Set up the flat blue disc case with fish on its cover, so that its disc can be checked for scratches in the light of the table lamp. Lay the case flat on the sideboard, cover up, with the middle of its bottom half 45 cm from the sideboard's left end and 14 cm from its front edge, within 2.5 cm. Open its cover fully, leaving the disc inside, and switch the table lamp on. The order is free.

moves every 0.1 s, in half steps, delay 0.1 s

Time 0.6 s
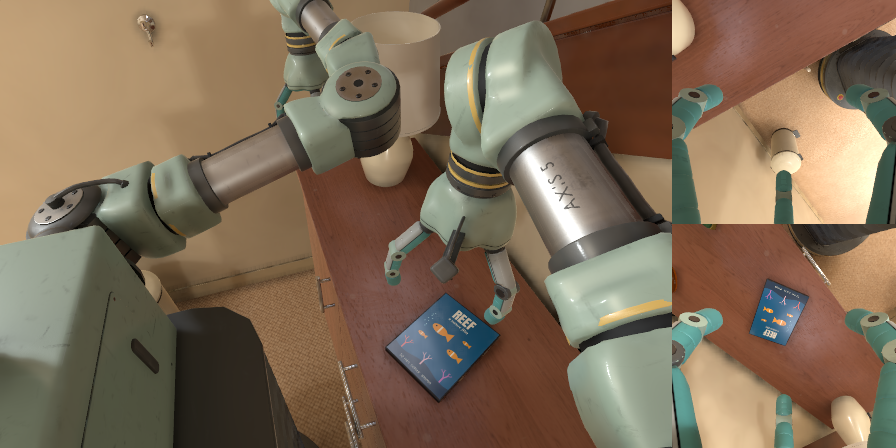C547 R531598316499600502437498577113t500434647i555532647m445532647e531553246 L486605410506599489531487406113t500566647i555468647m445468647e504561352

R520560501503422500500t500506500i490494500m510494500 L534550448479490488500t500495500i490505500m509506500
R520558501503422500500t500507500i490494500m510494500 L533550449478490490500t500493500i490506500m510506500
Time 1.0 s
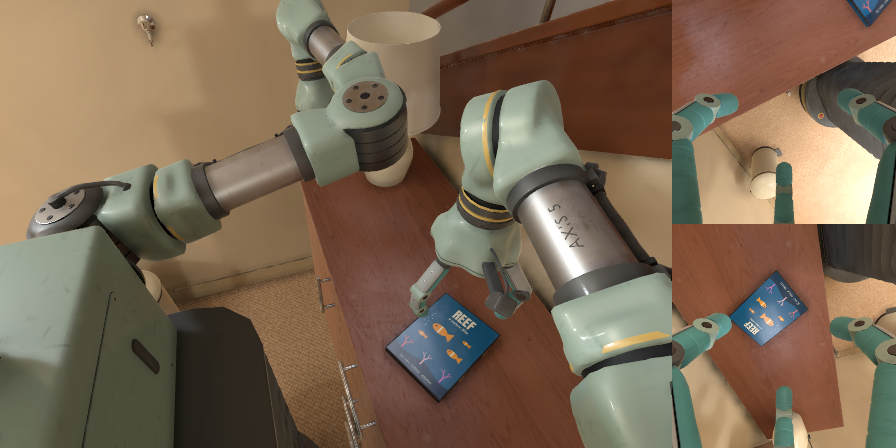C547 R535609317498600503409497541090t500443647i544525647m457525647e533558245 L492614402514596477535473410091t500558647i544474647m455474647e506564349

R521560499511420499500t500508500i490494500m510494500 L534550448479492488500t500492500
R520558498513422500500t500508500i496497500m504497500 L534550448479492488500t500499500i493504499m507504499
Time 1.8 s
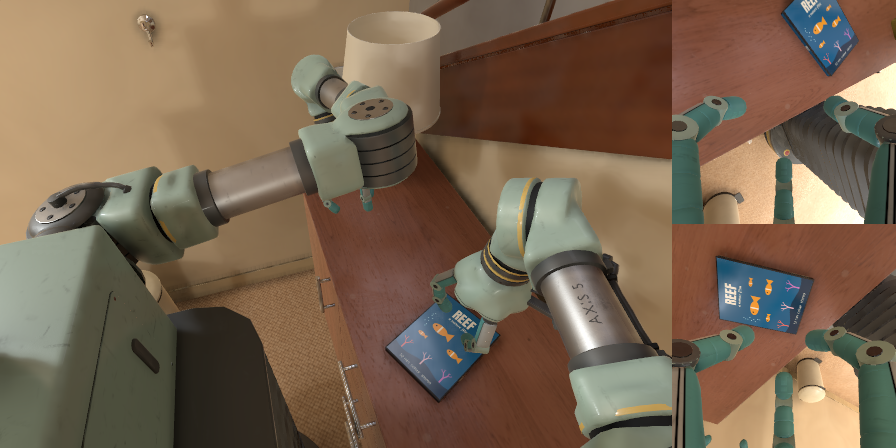C547 R543630318491599512413498451039t500466644i521512643m479512643e537572241 L505632385530585456539447424080t500548647i542476647m459476647e508568345

R521556499521424496500t500496502i512507504m488507504 L534550448482492491500e508534483
R522558498522424495500i511506503m489506503 L534550448482492491500e507530485
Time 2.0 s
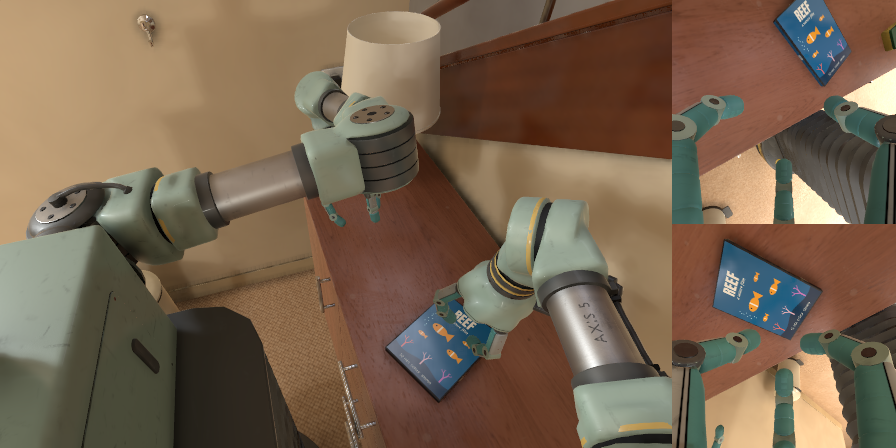C547 R545635318489598515426502433037t500470644i521512644m479512644e537576240 L509637380533581452539442428081t500548647i542476647m458476647e508570343

R521560499523424493500 L534550448482492491500e506532487
R521558499523424493500 L534552448482492491500
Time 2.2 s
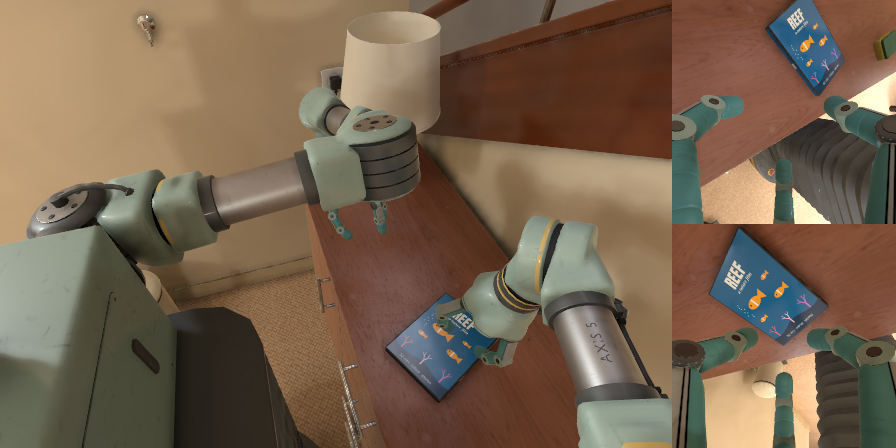C547 R547640318486597519443508418056t500463646i531518646m469518646e538580238 L512641376537578449539437433081t500548647i542476647m458476647e509572342

R521558499525424494500 L534552448482492491500e506540487
R521558499526426493500 L536550449485492490500e504536488
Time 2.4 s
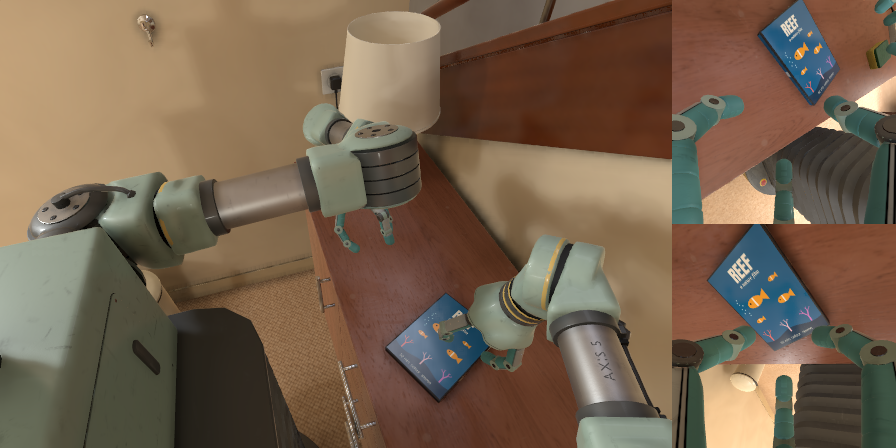C547 R548645318483596522463515408059t500463646i532519646m468519646e538584238 L515646371540574446539433437081t500548647i542476647m458476647e509576341

R521558499529428490500 L536550449485492490500
R521558499532428489500 L534552448485492490500
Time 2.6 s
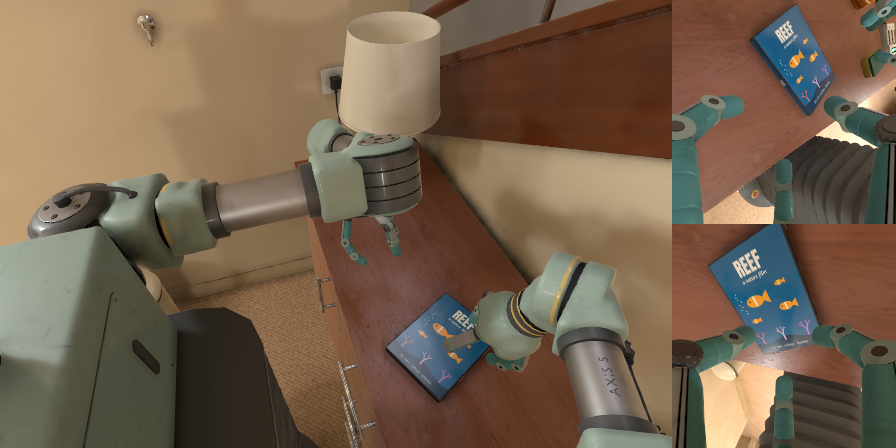C547 R550650319480595526483523404059t500463646i532519646m468519646e538588237 L518650367543570443538429441081t500548647i542476647m458476647e510578340

R521558499536430488500 L534552448482492491500
R521558499536430488500 L533550449482492491500
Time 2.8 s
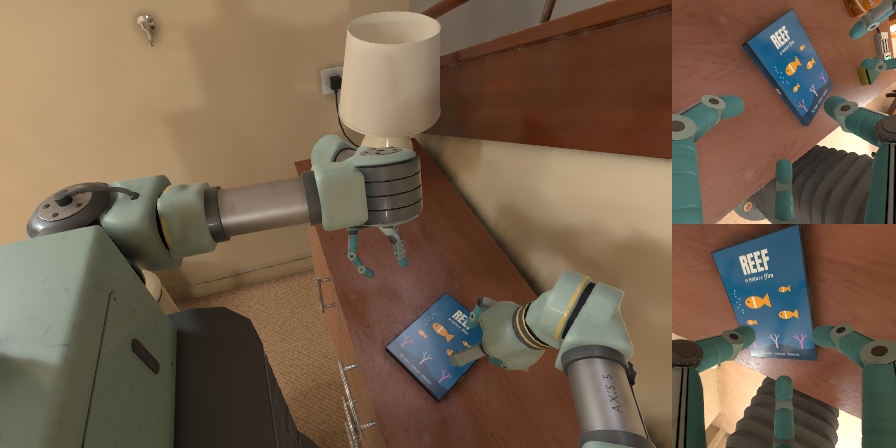C547 R552656319477592530504532405059t500463646i532519646m468519646e537593236 L522655363546566441537425446081t500548647i542476647m458476647e510582338

R521558499537430486500 L533550449482492491500
R521556499537430486500 L534550448483492489500e498552486
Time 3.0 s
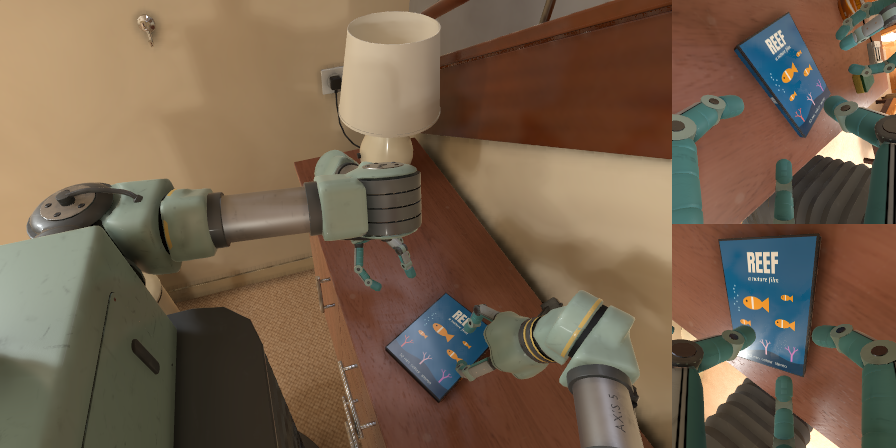C547 R554661319474590535524541412059t500463646i532519646m468519646e537597236 L525659359549561438537421451081t500548647i542476647m458476647e510587337

R518550499533438488500 L530546453485494490500e498540486
R514542498526448490500 L524538463488494493500e498536490
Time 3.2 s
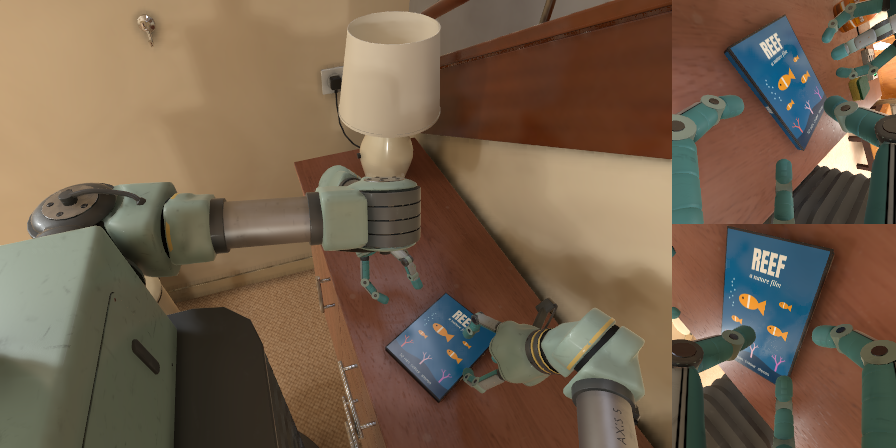C547 R556666319469587539542549424059t500463646i532519646m468519646e536602238 L528664354553556436535417456081t500548647i542476647m458476647e510590336

R508526499519466492500 L514524476491496495500e498530490
R503512500511480496500 Le498520496
